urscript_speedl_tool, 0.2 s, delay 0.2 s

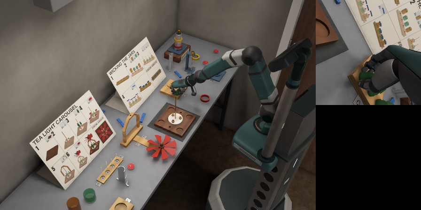R 134 1439 1585, -2 96 28, -96 -10 27, 17, tips 15 29 124, 24 61 126, 6 61 125. Base. Camera 1477, 1 70 72, 100 -1 0

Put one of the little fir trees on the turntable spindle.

speedl(in_tool([0.007, -0.064, -0.098, 0.00, 0.00, 0.00]), a=5)
rq_move(249)
set_thumb([0.005, 0.005, 0.000])
set_index([0.000, 0.000, 0.000])
set_middle([0.000, 0.000, 0.000])
set_base([0.000, 0.000, 0.00])
